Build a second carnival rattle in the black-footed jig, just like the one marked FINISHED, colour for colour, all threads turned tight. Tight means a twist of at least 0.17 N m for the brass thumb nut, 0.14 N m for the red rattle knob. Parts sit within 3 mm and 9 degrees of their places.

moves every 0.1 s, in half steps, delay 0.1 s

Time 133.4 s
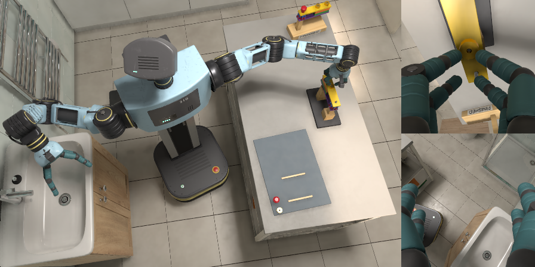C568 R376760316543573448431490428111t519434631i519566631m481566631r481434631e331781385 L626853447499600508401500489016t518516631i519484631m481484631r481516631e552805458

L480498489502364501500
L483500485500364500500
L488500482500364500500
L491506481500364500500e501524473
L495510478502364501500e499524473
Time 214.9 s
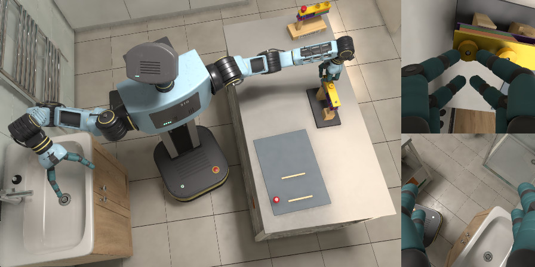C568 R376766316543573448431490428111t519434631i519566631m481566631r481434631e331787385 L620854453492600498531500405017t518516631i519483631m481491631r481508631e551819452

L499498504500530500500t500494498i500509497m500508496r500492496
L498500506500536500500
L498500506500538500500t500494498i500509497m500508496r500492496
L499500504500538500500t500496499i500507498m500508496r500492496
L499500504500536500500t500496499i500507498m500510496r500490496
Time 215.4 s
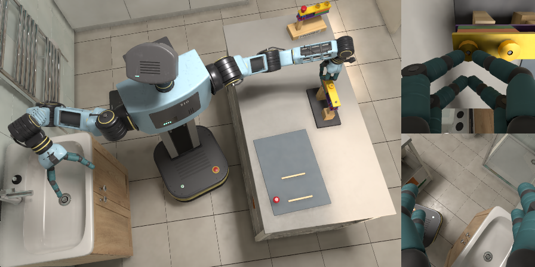C568 R376766316543573448431490428111t519434631i519566631m481566631r481434631e331787384 L620854455492600500507500400007t518511630i519489630m481494630r481506630e550817454

L499500502500524500500t500495498i500509497m500511495r500489495
Li500510496m500512494r500488494e500492508
Lt500494497i500511495m500513493r500487493
Lt500493497i500512495m500514493r500486493
Lt500492497i500513494m500515492r500485492
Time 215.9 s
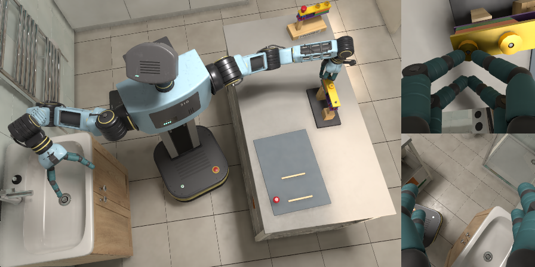C568 R376766316543573448431490428111t519434631i519566631m481566631r481434631e331787385 L620854455492600501493500400006t519511630i519489630m481494630r481505630e550816455

L500500500500502500500t500491496i500515493m500517491r500484491
L499500502500516500500t500490496i500516492m500518490r500482490
L499500504500530500500i500517492m500519490
L500500506500540500500t500489495i500518491m500520489r500480489
L500500506500542500500t500488494i500519490m500521488r500479488
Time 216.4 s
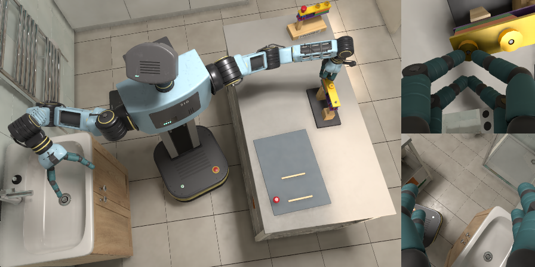C568 R376766316543573448431490428111t519434631i519566631m481566631r481434631e331787385 L620854456492600502478500402006t519511630i519489630m481495630r481505630e550816456

L501500504500542500500t500487494i500520489m500522487r500478487
L501500504500542500500t500486494i500522489m500523486r500477486
L503500505499542502500t500486493i500523488m500524485r500476485
L503500505499542502500t500485493i500524487m500525484r500475484
L503500505500542500500t500484492i500525486m500526483r500474483
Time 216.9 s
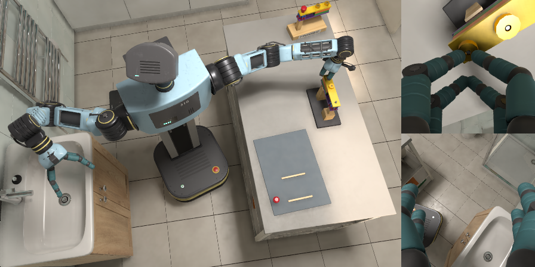C568 R376766316543573448431490428111t519434631i519566631m481566631r481434631e331787385 L621854457493600504447500415006t519511630i519489630m481495630r481505630e550814458

L503500505500542500500t500483491i500526485m500527482r500473482
L503500505500542500500i500527484m500528481r500472481
L503500503500542500500t500482490i500528483m500529480r500471480
L503500503500542500500t500481490i500529482m500530479r500471479
L503500503500544500500
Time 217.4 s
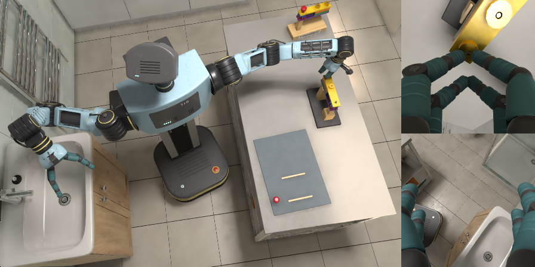C568 R376766316543573448431490428111t519434631i519566631m481566631r481434631e331787385 L622854458495600507422500437006t519511630i519489630m481495630r481505630e550812460

L505500503500544500500
L506500502500542500500
L506500502500542500500
L506500502500542500500
L504500501500542500500
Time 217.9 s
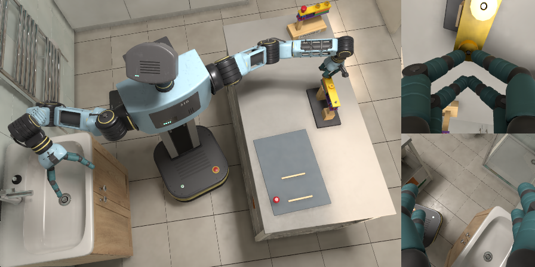C568 R376766316543573448431490428111t519434631i519566631m481566631r481434631e331787385 L623854459498600508406500467006t519511630i519489630m481495630r481505630e549811461

L504500501500542500500e499488512
L506500502499542502500
L506500500499542502500
L504500499500542500500
L504500499500542500500
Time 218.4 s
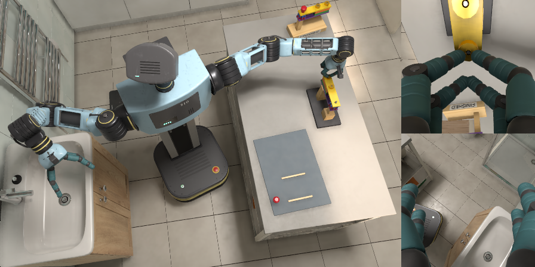C568 R376766316543573448431490428111t519434631i519566631m481566631r481434631e331787384 L625854459500600508400500499006t519511630i519489630m481495630r481505630e549808463

L504500499500542500500
L507500498500544500500
L505500497500544500500
L505500497500542500500
L505500497500542500500
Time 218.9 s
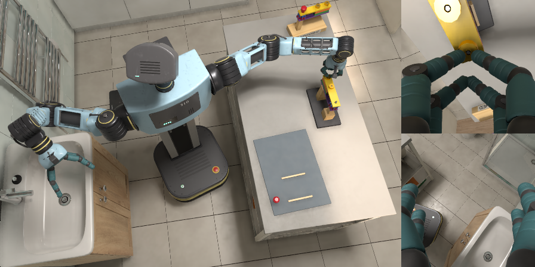C568 R376766316543573448431490428111t519434631i519566631m481566631r481434631e331787384 L626854459503600507406500533006t519511630i519489630m481495630r481505630e549807464

L505500497500542500500
L505500497500542500500
L505500497500542500500
L503500495502542501500
L503500495502544501500
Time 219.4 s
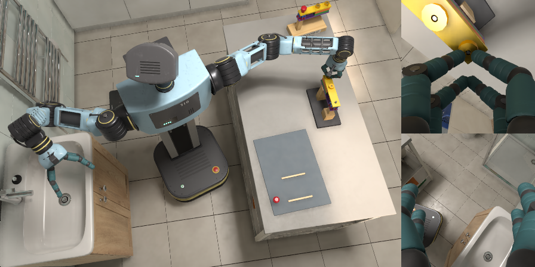C568 R376766316543573448431490428111t519434631i519566631m481566631r481434631e331787384 L628854458505600506421500562006t519511630i519489630m481495630r481505630e549806464

L503500495500544500500
L503500495500544500500
L502500494500542500500
L502500494500542500500
L502500494500542500500
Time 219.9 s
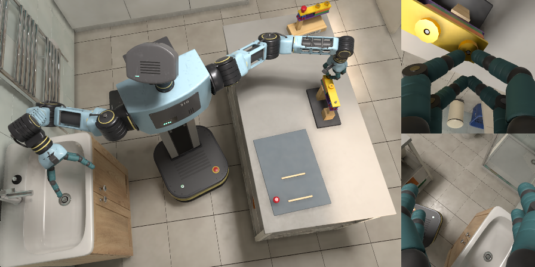C568 R376766316543573448431490428111t519434631i519566631m481566631r481434631e331787384 L629854457507600504446500584006t519511630i519489630m481495630r481505630e549806465

L502500494500542500500
L501500496502534501500
L499500496502524501500e501490504
L499500498500518500500
L499500498500516500500
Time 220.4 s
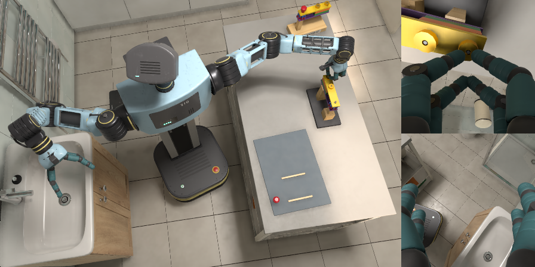C568 R376766316543573448431490428111t519434631i519566631m481566631r481434631e331787385 L629854456508600503468500595006t519511630i519489630m481495630r481505630e549804465

L499500498500516500500
L499500498500514500500
L499500498500514500500
L499500498500516500500
L499500498500516500500
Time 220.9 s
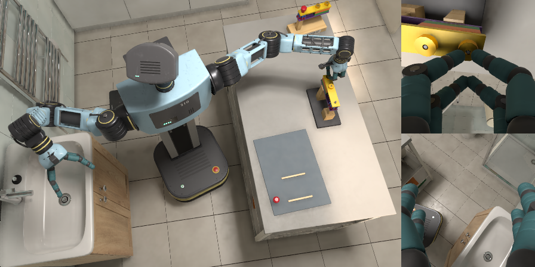C568 R376766316543573448431490428111t519434631i519566631m481566631r481434631e331787385 L630854456508600501478500598006t520511630i519489630m481495630r481505630e549804465

L498498499500500500500
hold
hold
hold
hold
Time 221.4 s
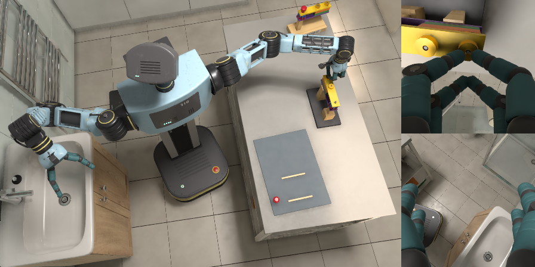C568 R376766316543573448431490428111t519434631i519566631m481566631r481434631e331787385 L629854456508600501478500598006t519511630i519489630m481495630r481505630e549804465

L498498499500502500500
L499498498500510500500
L499498496500516500500
L499498496500520500500
L499498496500518500500
hold
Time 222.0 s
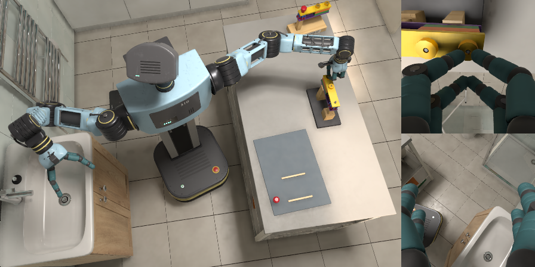C568 R376766316543573448431490428111t519434631i519566631m481566631r481434631e331787385 L630854455508600500487501599006t520511630i519489630m481495630r481505630e550804465

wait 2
Lm500529479
Lt499488494i500520488m500519487r500481487
L496496499t499503499i500502497m500498497r500502497
L496492499t499513501i500488501m500482501r500518501
L497476497t499515502i500485502m500481502r500520502
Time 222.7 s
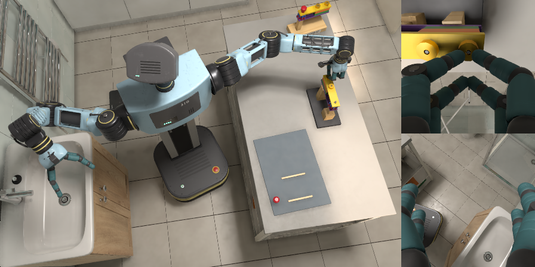C568 R376766316543573448431490428111t519434631i519566631m481566631r481434631e331787385 L630854455508600500489501599011t519515629i519488629m481491629r481509629e549804465

L494462490500498500500t499511502i500486502r500516502
L478468457500482500500t500504501i500493501
L459486421499462502500i500498500
L445504393499450502500
L440514383499444504500e491524496
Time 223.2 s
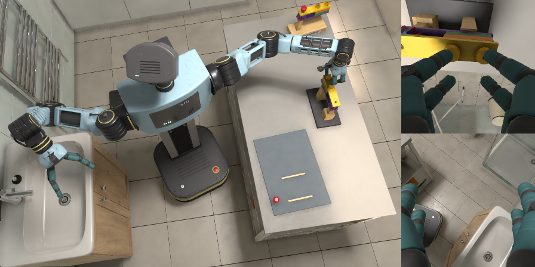C568 R376766316543573448431490429111t519434631i519566631m481566631r481434631e331787385 L624849444508600502471500596035t519526631i519475631m481476631r481525631e547806466

L438518380499444504500e499520489
L438520380497442503500e504518485
L438520380497442503500
L438522380497442503500
L438522380495444503500
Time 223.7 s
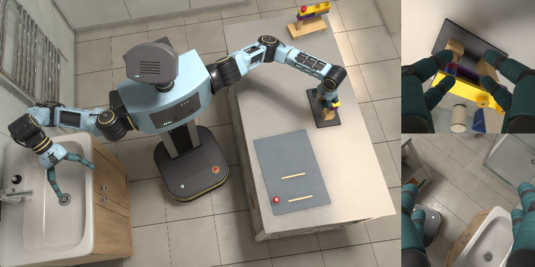C568 R376766316543573448431490429111t519434631i519566631m481566631r481434631e331787385 L610854417505600505432500574034t519525631i519475631m481475631r481525631e549810462

L438522380496444501500
L438522382496444501500
L436524382495444503500
L438526382495444503500
L438526382495444503500
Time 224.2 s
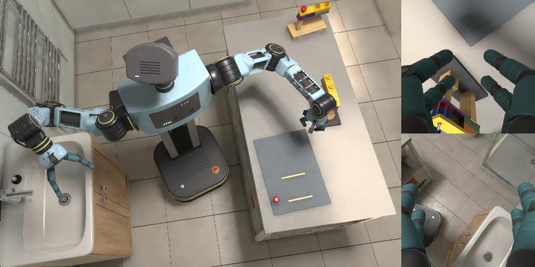C568 R376766316543573448431490429111t519434631i519566631m481566631r481434631e331787385 L596859391502600505407500538034t519525631i519475631m481475631r481525631e555813452

L438526382496442501500
L438526382494442500500
L438528382494444500500
L438528382494444500500
L438530382496444501500
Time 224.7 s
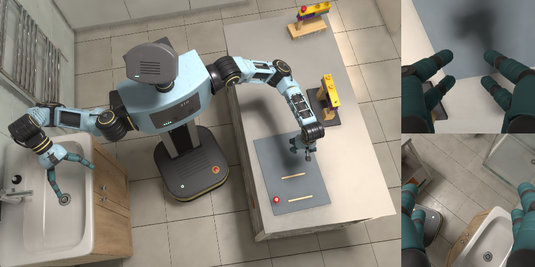C568 R376766316543573448431490429111t519434631i519566631m481566631r481434631e331787385 L582866365500600504400500494034t519525631i519475631m481475631r481525631e557821434

L438530380496444499500
L438530382496444499500
L438530382496444499500
L437530384496444499500
L437532384497444497500
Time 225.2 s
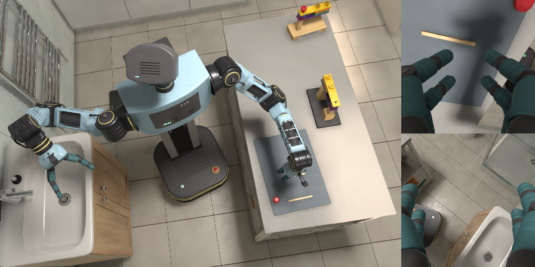C568 R376766316543573448431490429111t519434631i519566631m481566631r481434631e331787385 L569873338498600502412500452034t519525631i519475631m481475631r481525631e549831410

L437534384497444497500
L442536392495448497500
L458536425497464497500
L477534461497480497500
L491524487
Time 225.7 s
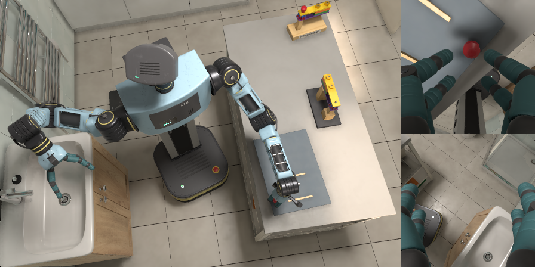C568 R375766315543573448431490428111t519434631i519566631m481566631r481434631e331787385 L558881318499600501433500426034t519525631i519475631m481475631r481525631e539832391

hold
L499504502
hold
hold
hold
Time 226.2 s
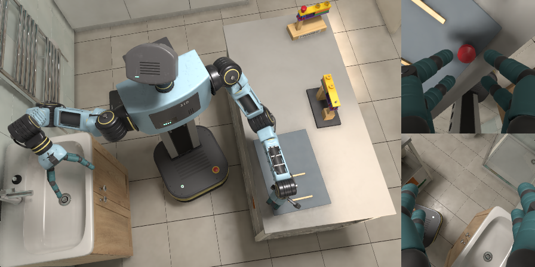C568 R375766315543573448431490428111t519434631i519566631m481566631r481434631e331787385 L557883317500600500434500425034t519525631i519475631m481475631r481525631e539832391

hold
L501498504
L502498507
hold
hold
hold
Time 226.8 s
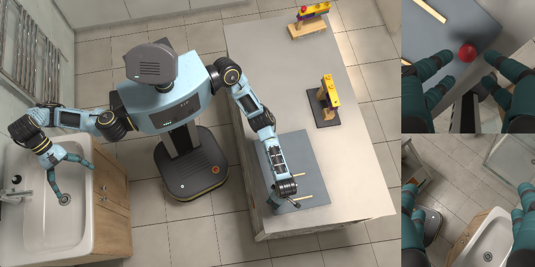C568 R375766315543573448431490428111t519434631i519566631m481566631r481434631e331787385 L558883318500600500434500425034t519525631i519475631m481475631r481525631e539832392

L499512502t500496500i500504500m500504500r500496500
L499526502t500494498i500509498m500509498r500491498
L501538502t500496500i500503500m500503500r500497500
L502544501t500493498i500509497m500509497r500491497
L501542502t500500501i500499501m500498501r500502501
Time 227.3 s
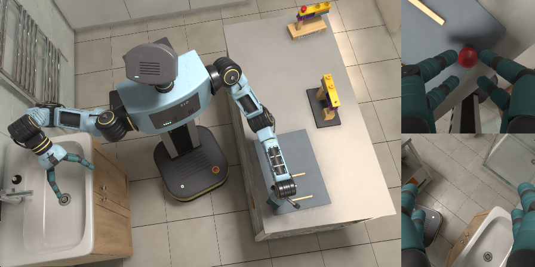C568 R375766315543573448431490428111t519434631i519566631m481566631r481434631e331787385 L558889318500600500434500425022t519519630i519481630m481482630r481519630e538833391

L501534502498498499500i500498501
L501524502
L501516502
hold
L499504502
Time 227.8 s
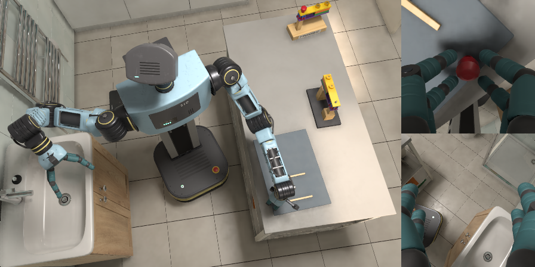C568 R375766316543573448431490428111t519434631i519566631m481566631r481434631e331787385 L558894318500600500435500424025t519520631i519480631m481479631r481521631e537833391

hold
L499500502
hold
Lt500494500i500505500m500505500r500495500
hold
Lt500494500i500505500m500506500r500495500
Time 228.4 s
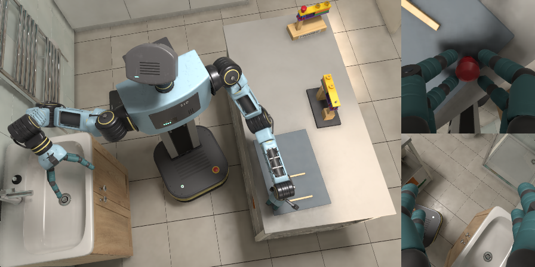C568 R375766315543573448431490428111t519434631i519566631m481566631r481434631e331787385 L558895318500600500435500424017t519516631i519483631m481482631r481518631e537833391

Lt500494500i500505500m500506500r500495500
Lt500494500i500505500m500506500r500495500
Lt500494500i500505500m500506500r500495500
Lt500498500i500505500m500501500r500495500
Lt500500499i500501500r500495500
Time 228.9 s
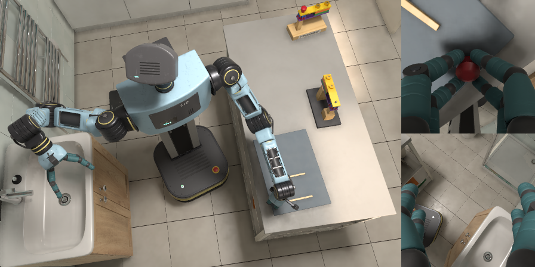C568 R375766315543573448431490428111t519434631i519566631m481566631r481434631e331787385 L558895318500600500435500424005t519509632i519488631m481488632r481512631e537833391

Lt500495498i500504498m500506498r500496498
Lt500490496i500511495m500514494r500491495
Lt500488495i500516493m500519492r500486493
Lm500516493
L499496502t499494497i500510495m500511495r500490495
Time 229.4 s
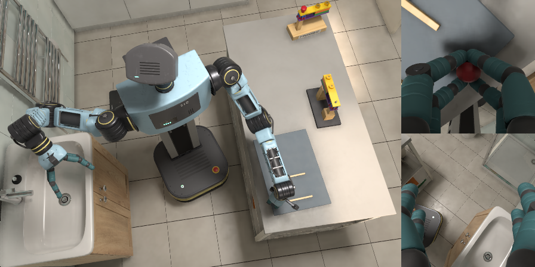C568 R376766315543573448431490428111t519434631i519566631m481566631r481434631e331787385 L558895318500600500435500424000t520505630i519492630m481493630r481509630e537833391

L501480502r500490496e512496503
L504460509i500510496
L524444535500498500500
L543438565500494500500t499493497i500511495m500512494r500488495
L560440588502492501500t499492496i500513493m500514493r500486493
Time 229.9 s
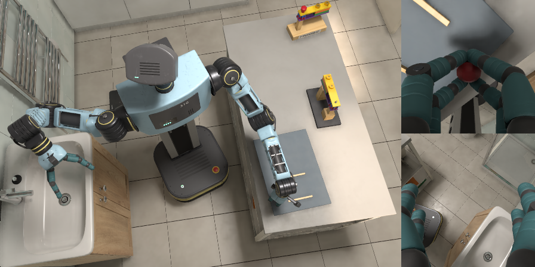C568 R375766315544573448431490428111t519434631i519566631m481566631r481434631e331787384 L561886323501600499436500423000t520505630i519492630m481493630r481509630e541834397

L567444600501492502500t499491496i500515493m500516492r500484493
L572448606501492502500
L573450608502490501500
L573452608502490501500
L571452608502490501500e531476578
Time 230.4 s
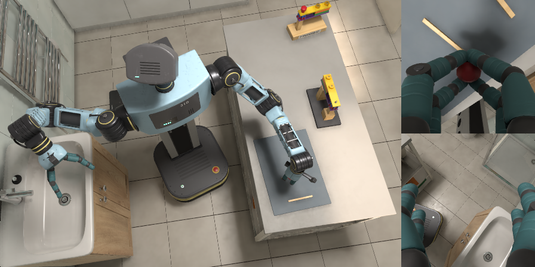C568 R376766316544573448431490428111t519434631i519566631m481566631r481434631e331787384 L577874345500600499441499419000t520505630i519492630m481493630r481508630e548833416

L571452608502490501500e536462582
L573454608502490501500e546442591
L573454608502490501500e543434590
L573454608502492501500e529440580
L571454608502492501500e520442573
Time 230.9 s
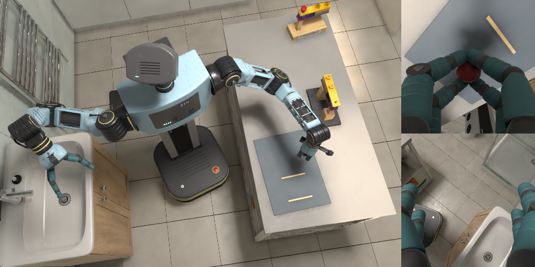C568 R376766316544573448431490428111t519434631i519566631m481566631r481434631e331787385 L593864370500600499448499415000t520505630i519492630m481493630r481508630e556821436

L572456606502490501500e513444568
L572458606502490501500e508454558
L571458608502490501500
L573460608502490499500
L573462608502490499500
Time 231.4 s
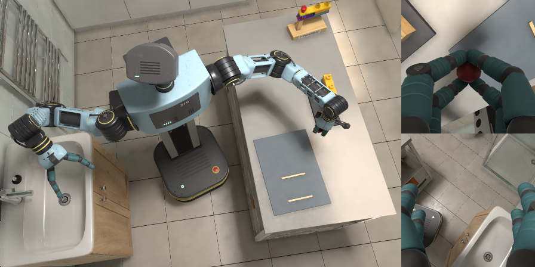C568 R376766316544573448431490428111t519434631i519566631m481566631r481434631e331787384 L610854393500600499454499411000t520505630i519492630m481493630r481508630e558812448

L572464610502490499500
L572464610502490501500
L572464610502490501500
L568470605502490499500
L549492575
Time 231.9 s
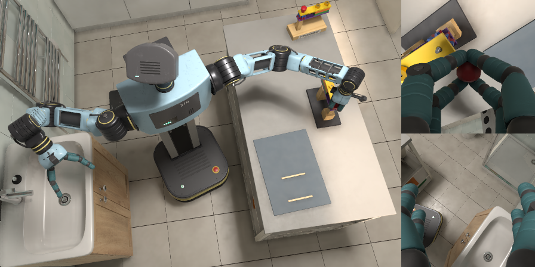C568 R376766316544573448431490428111t519434631i519566631m481566631r481434631e331787384 L626846418499600498461498408000t520505630i519492630m481493630r481508630e559807451

L526514542
L510518517
hold
Lt499494497i500510495m500511495r500490495
L498500499
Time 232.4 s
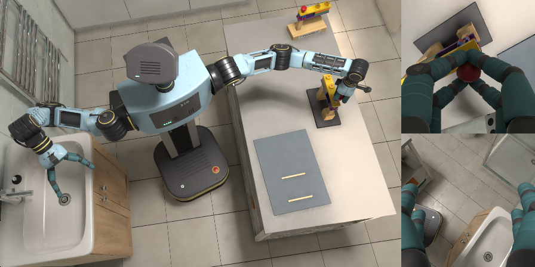C568 R376766316543573448431490428111t519434631i519566631m481566631r481434631e331787384 L630848423500600500462500407000t520505630i519492630m481493630r481508630e560806451

hold
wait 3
L497498497
hold
hold
L498500499
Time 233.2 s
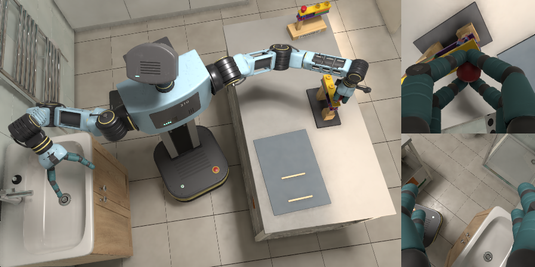C568 R376766316543573448431490428111t519434631i519566631m481566631r481434631e331787384 L629848423500600500462500407000t520505630i519492630m481493630r481509630e560806451

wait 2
L500500500
L499506502
L499510502
L498512501e499496504
L498512499e501496502
L498512501
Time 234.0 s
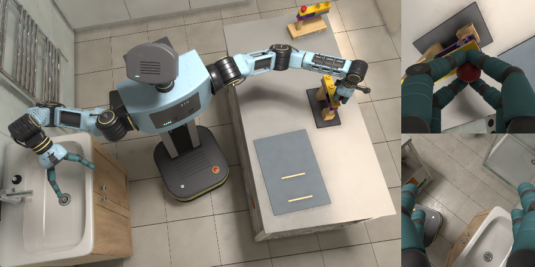C568 R376766316543573448431490428111t519434631i519566631m481566631r481434631e331787385 L630850423500600500462500407000t520505630i519492630m481493630r481509630e559806451

L499512502
L500512500
L498512499
L498512499
L498510499
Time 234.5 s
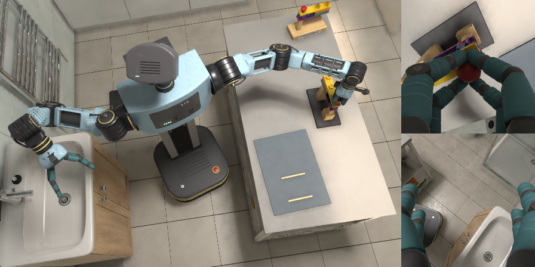C568 R376766316543573448431490428111t519434631i519566631m481566631r481434631e331787385 L630853423500600500462500407000t520505630i519492630m481493630r481509630e559807451

L498498499i500511495r500489495
Lt499492496i500513494m500513493r500487494
hold
hold
Lm500513494
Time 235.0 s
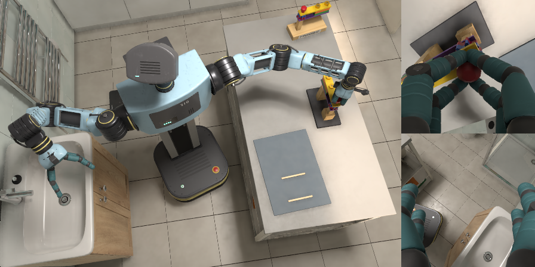C568 R376766316543573448431490428111t519434631i519566631m481566631r481434631e331787385 L630853423500600500462500407000t520505630i519492630m481493630r481509630e559807451

hold
Lt498493497i500512495m500512494r500488495
L500500500500514500500t498494498i500510496m500511495r500490496
L500500500500540500500
L498500499500572500500t499494497r500489495
L498500499500600500500
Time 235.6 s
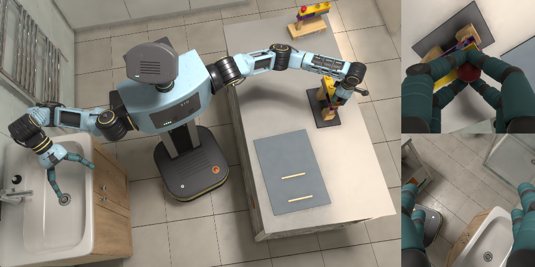C568 R376766316543573448431490428111t519434631i519566631m481566631r481434631e331787385 L630853423500600500449500414000t520505630i519492630m481493630r481509630e559806451

L500500500500618500500t499493497i500511495m500512495r500488495
L499500502500626500500t499492497i500513494m500513494r500486494
L500500500500628500500t499491496i500515493m500515493r500485493e501480511
L498500499500628500500t498490495i500516492m500516492r500484492
L498500499500628500500r500484492
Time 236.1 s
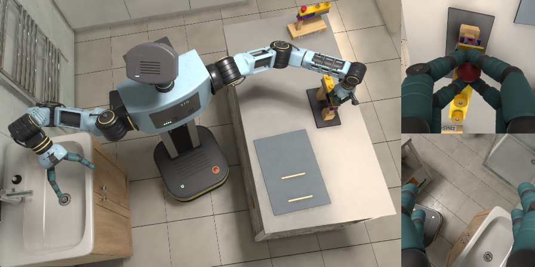C568 R376766316543573448431490428111t519434631i519566631m481566631r481434631e331787385 L630853423500600500400500490000t520504630i519492630m481493630r481509630e559803453

L500500500500628500500
L499500502500628500500
L499500502500628500500
L498500501500628500500
L500500500502628501500e503480505
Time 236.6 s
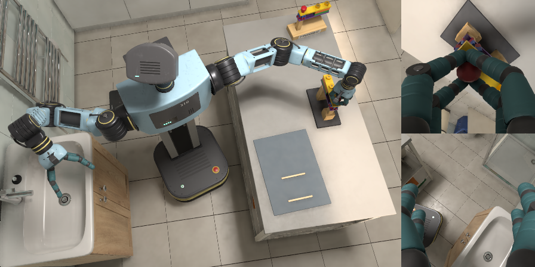C568 R376766316543573448431490428111t519434631i519566631m481566631r481434631e331787385 L630853423501600499439501579000t520504630i519492630m481494630r481509630e559801454

L500500500502628501500
L499500502500628500500
L499500502500628500500
L500500500500628500500
L500500500500628500500
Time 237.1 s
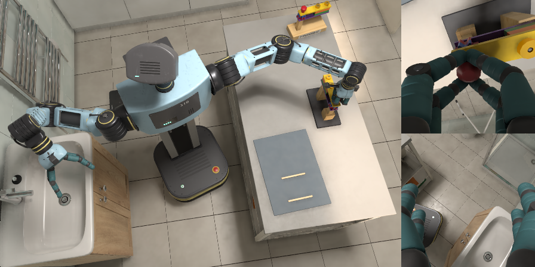C568 R376766316543573448431490428111t519434631i519566631m481566631r481434631e331787385 L630853423500600499534500594000t520504630i519492630m481494630r481509630e560798455

L500500500500628500500
L500500500500628500500e501488502
L500500500501628498500
L498500499501616498500
L498500499500600500500
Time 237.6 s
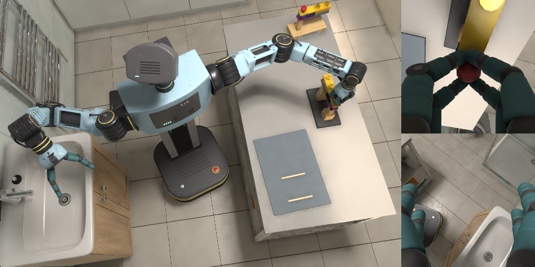C568 R376766316543573448431490428111t519434631i519566631m481566631r481434631e331787384 L630853423500600499598500522000t520504630i519492630m481494630r481509630e560797455

L500500500500570500500
hold
hold
Lt499494497i500511495m500511495r500489495
hold
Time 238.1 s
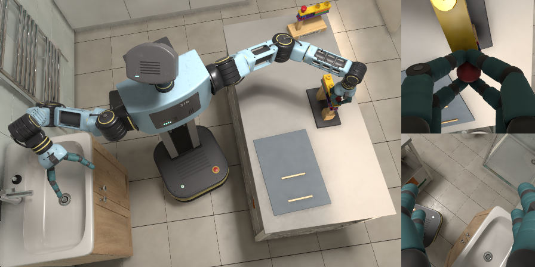C568 R376766316543573448431490428111t519434631i519566631m481566631r481434631e331787384 L630853423500600499599500483000t520504630i519492630m481493630r481509630e560797455

hold
L500500500502498501500t499496498i500509496m500508496r500491496
L500500500502492501500t499504500i500501499m500500499r500499499
L500500500500474500500t499511501i500493501m500491501r500507501
L498500499501450498500t499513501i500490501m500489501r500509501
L498500501501420498500t499513501i500489501m500489501r500509501e499500504
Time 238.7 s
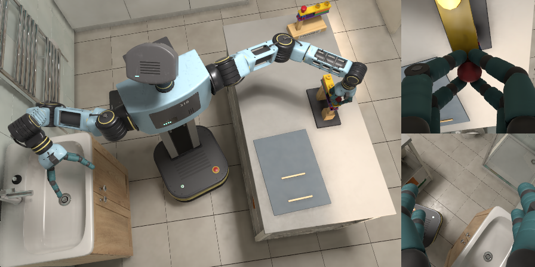C568 R376766316543573448431490428111t519434631i519566631m481566631r481434631e331787384 L630854423500600500600500498011t520513631i519487631m481487631r481514631e560797455

L498500499500392500500t499507500r500506500
L498498499500372500500t499501500i500498500m500498500r500502500
L500498500500364500500
L498500499500362500500i500501500
L498500499500362500500r500499500e499508498
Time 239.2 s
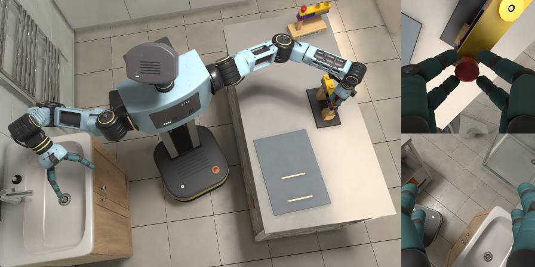C568 R376766316543573448431490428111t519434631i519566631m481566631r481434631e331787384 L630854423500600500559500581021t518519631i519481631m481481631r481519631e560798455

L498500499500364500500
L500498500500364500500
L500498500500362500500
L498498499500362500500e499506498
L498500499500362500500
